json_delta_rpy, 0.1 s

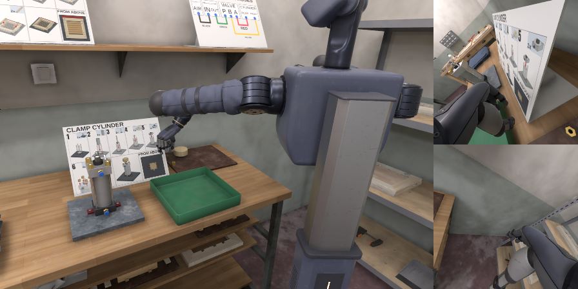R 522 -94 369, 0 0 -100, 100 -7 0, 96, tips 15 -12 123, 21 106 124, 4 106 125, -13 107 122, -28 104 102. L 438 562 138, 0 0 -100, 50 -87 0, 15, tips 15 -25 124, 15 -68 126, 7 -43 74, -10 -41 65, -22 -39 59. Camera -750 363 647, 93 -3 -37, -2 -100 4

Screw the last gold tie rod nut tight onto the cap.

{"left": {"position": {"x": 17.5, "y": -13.2, "z": -7.1}, "rotation": {"roll": 0.1, "pitch": 0.2, "yaw": -0.5}}}
